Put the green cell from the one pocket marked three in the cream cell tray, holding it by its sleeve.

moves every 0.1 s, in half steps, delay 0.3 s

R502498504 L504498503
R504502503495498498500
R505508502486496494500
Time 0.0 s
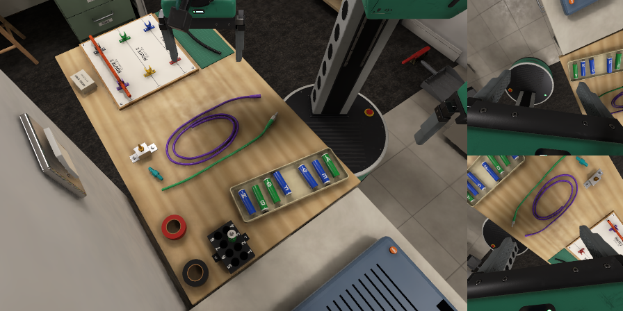C564 R487609353500600500400500501110e465557443 L596620312500600500400500500110e684581336

R505516502477496491500
R504522500471494488500
R507526496468492487500
R508528494467492488500 L501498502
R507528492467492488500
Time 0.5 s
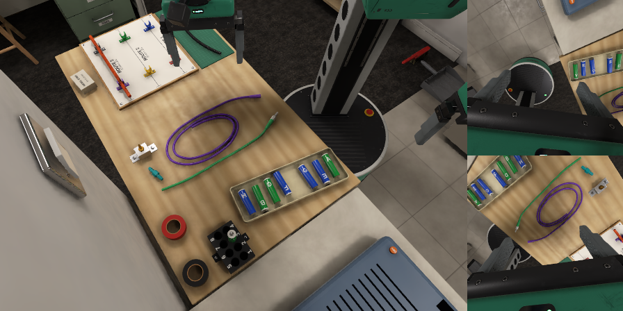C564 R488612353506599487400506498110e463563448 L596620312500600500400500500110e684581336

R504528491467492488500
R505530488465492489500
R506530486466492491500 L504498503
R506532481466492491500
R506534477466490491500
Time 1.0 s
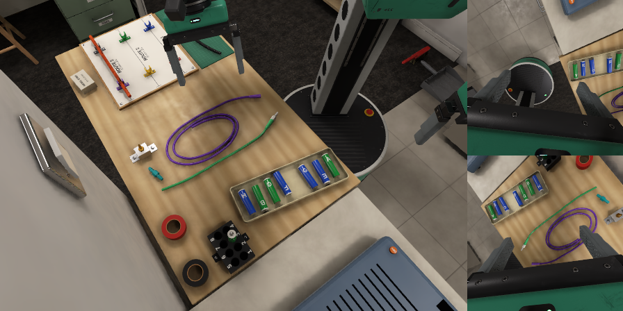C564 R489622349521587455402516485110e466567466 L596620312500600500400500500110e684581336

R507536469466490491500
R506538463465492493500
R505540454466490495500
R506546443466488495500
R507550431468488499500
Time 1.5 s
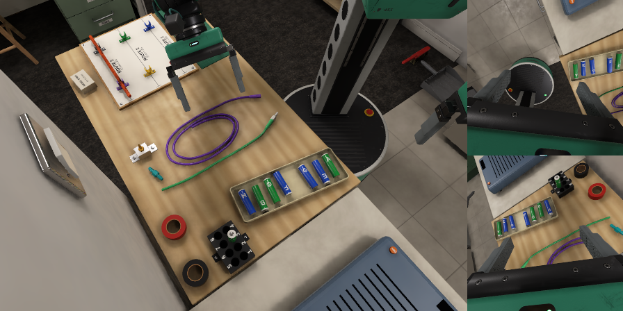C564 R490631342532568434406518472110e465574469 L596620312500600500400500500110e684581336

R506550420472486503460
R507548415480486506500
R508546412489486508500
R509542409498486513500
R510538407506486515500
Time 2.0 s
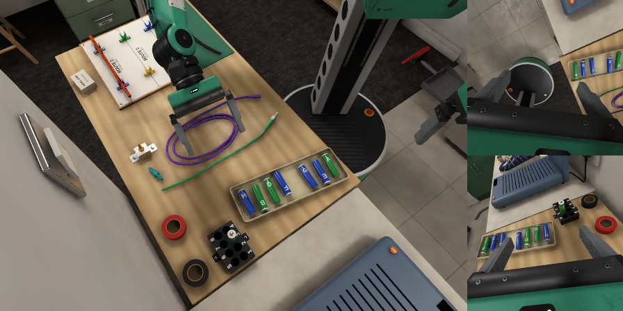C564 R491646320543545422411508455087e458594452 L596620312500600500400500500110e684581336

R513534412513486516500
R511528418518488518500
R509520435520490517500
R506512456515494512500 L502498504
R504506478511498508500
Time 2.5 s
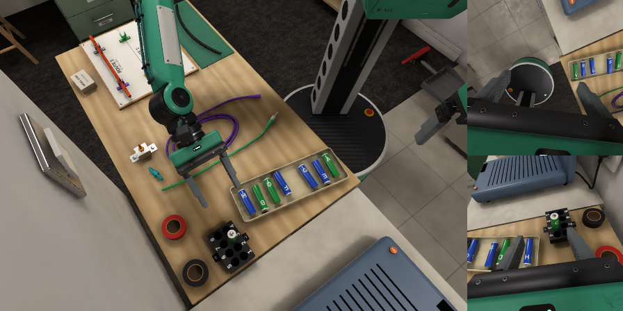C564 R494657295547556432418500443070e458599421 L596620311500600500400500500110e684581336

R503500494
hold
hold
hold
hold
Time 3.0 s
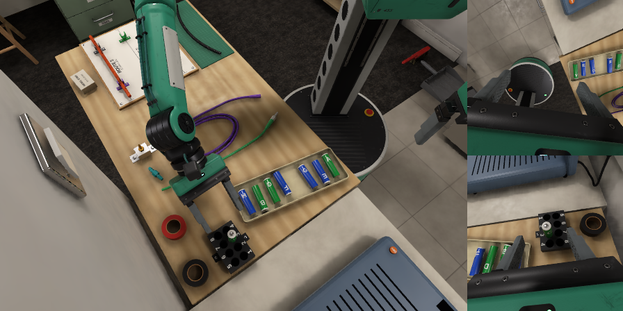C564 R495659288545565439419500441070e460600412 L596620312500600500400500500110e684581336

R504496503
R505494504
hold
hold
R503500501
R507516492498498501500e505500479
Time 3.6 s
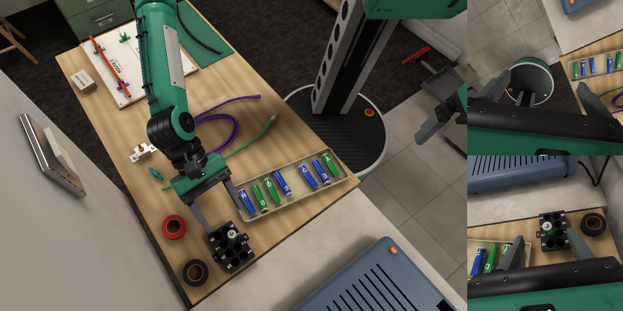C564 R495659288545565439419500441070e460600412 L596620312500600500400500500110e684581336

R511532483
R513536477
R513536482
R511530487500500500500
R509522491500500500460
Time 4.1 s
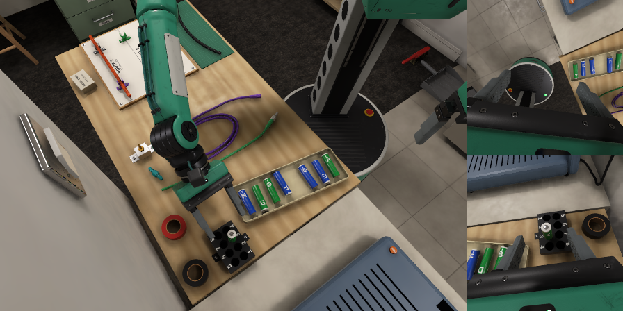C564 R496664285545564438420500440070e461600409 L596620312500600500400500500110e684581336

R506512495500500500460
R505506497500500500460
R504502500500500500460
hold
hold
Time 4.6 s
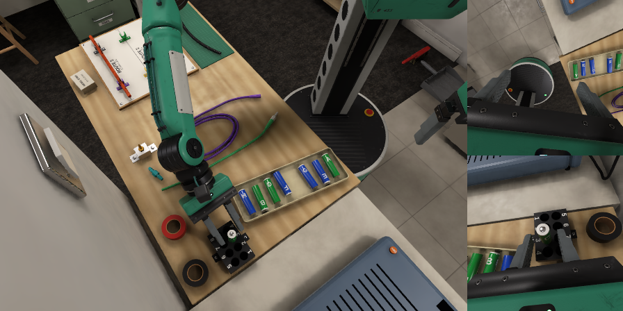C564 R498671282546564439420500440027e463604402 L596620312500600500400500500110e684581336

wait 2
R504484503
R504468503
R503456501
R504456503504500503500
R507464505514502509500
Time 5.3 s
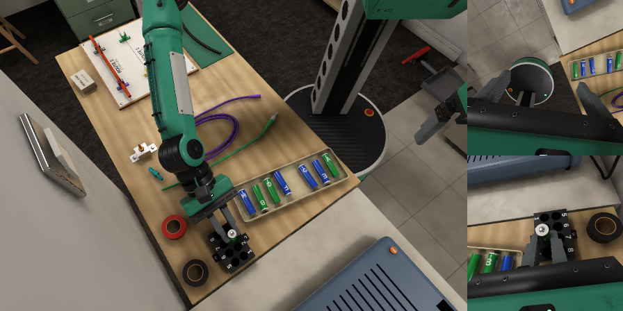C564 R498671282546564439420500440017e463603403 L596620311500600500400500500110e684581336

R511476508524502515500e507466474
R515482512529504516500
R521484518530504518500
R526488525531504520500
R531490529533504519500
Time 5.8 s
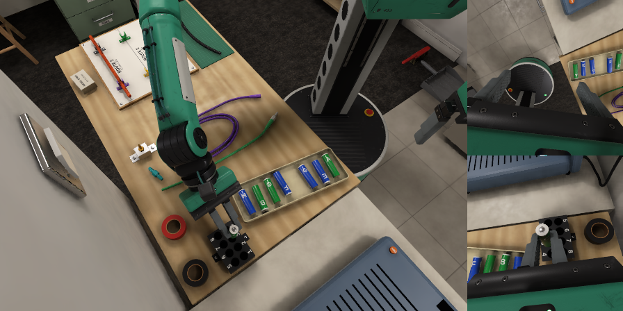C564 R499662283541573445419501441017e463597402 L596620312500600500400500500110e684581336

R535494532532504517500
R538496534532504517500
R542498537532504517500
R542498537530504518500e529474451
R543500539530502518500e532470449
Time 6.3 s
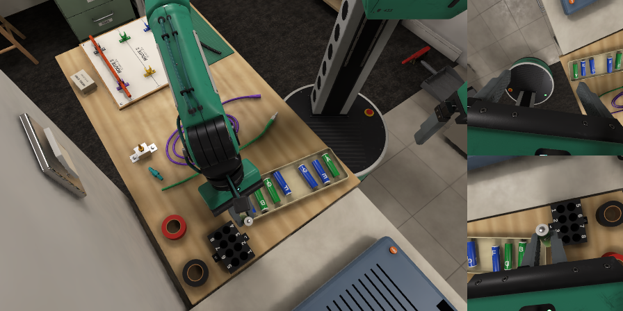C564 R507660290523593471416504446017e468589392 L596620312500600500400500500110e684581336

R544502540532502517500e534480448
R544504540533504519500e538484447
R543506539533504519500
R542508537530504518500
R541510540530504518500
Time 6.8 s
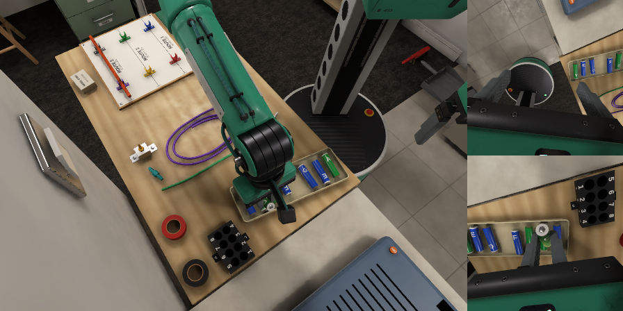C564 R517660299507600497414504449017e474583382 L596620312500600500400500500110e684581336

R538510539532504517500
R538512534532504517500
R535514532532504517500
R531514529530504518500
R527516526529504516500e557514450
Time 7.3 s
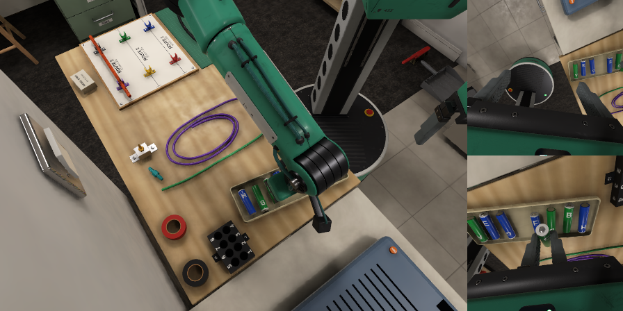C564 R528663310490596527411503454017e485581368 L596620312500600500400500500110e684581336

R524514519526504516500
R516510514520502512500
R510508511514500509500
R505504506507500505500
hold
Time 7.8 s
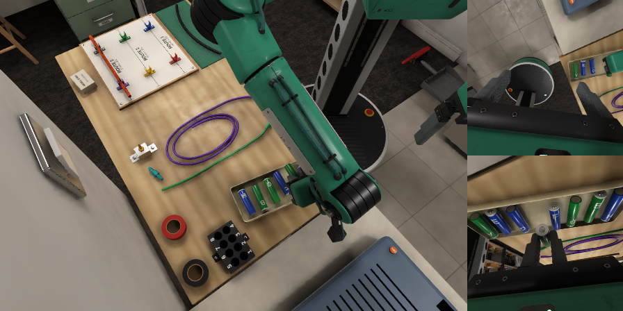C564 R536668316476582553409501458017e499584356 L596620312500600500400500500110e684581336

hold
hold
R504506503500502500500
R506518503500504500500
R506522503
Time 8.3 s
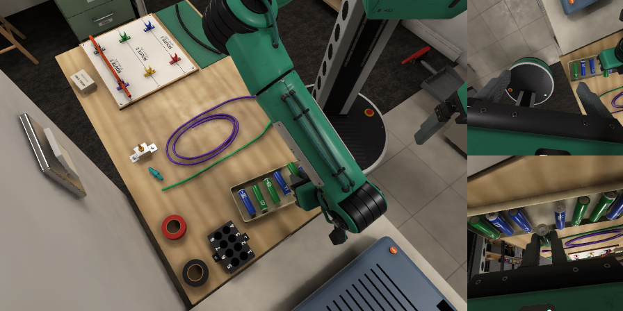C564 R537669317473577558409500458017e503586353 L596620312500600500400500500110e684581336

R504522503
R501520502
R501518502
R504512503
R504508503
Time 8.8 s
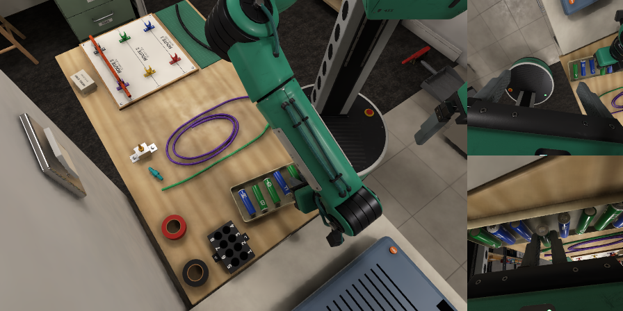C564 R538675318474576559408500460017e503589352 L596620312500600500400500500110e684581336

hold
hold
R501498502500500500510
R501498502500500500505
hold
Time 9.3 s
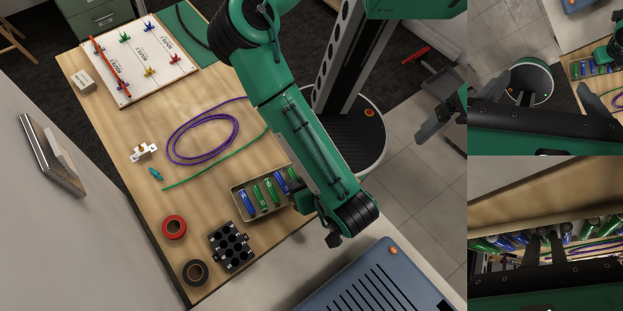C564 R538678318474576559408500460017e504591351 L596620312500600500400500500110e684581336

hold
R501496502
R501484502e507488496
R501468502e504484498
R503448501e497478504
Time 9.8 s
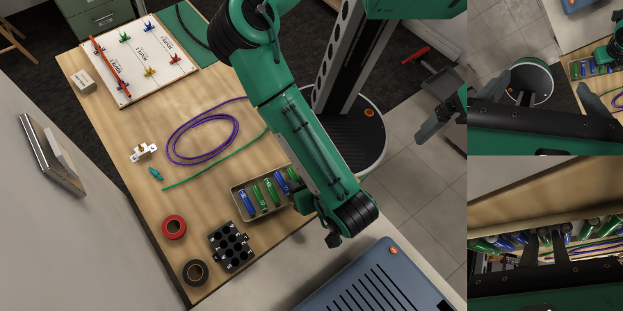C564 R538678318474576559408500460022e504591351 L596620312500600500400500500110e684581336

R504434498e497468506
R506428495
R509430491500500500540
R509442486500500500540
R507458487500500500540
